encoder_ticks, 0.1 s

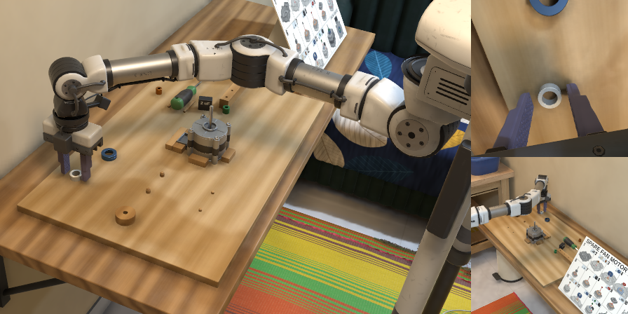R joints -2 90 -92 58 -89 88 -46, 812 337 37, 0 -1 -100, -97 -26 0, 40. Torso joints 618. Base. Camera -33 1008 898, 44 -66 -60, -79 -61 9
2029,3067,996,2706,1032,3048,1529,40,618,0,0,2048

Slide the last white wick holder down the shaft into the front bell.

2028,3067,996,2706,1032,3048,1528,0,618,0,0,2048
